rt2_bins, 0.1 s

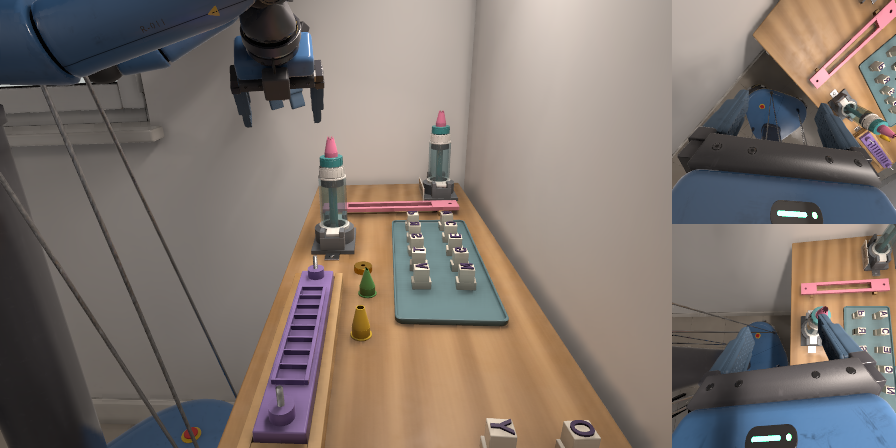R 323 -109 233, 19 66 -73, 96 -27 1, 90. L 401 171 218, 18 -6 -98, 18 -98 10, 94. Base. Camera 170 -747 312, 31 88 -37, 93 -35 -5

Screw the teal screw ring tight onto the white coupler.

0 126 127 130 133 128 131 11 128 128 128 128 128 128 0 128 128 128
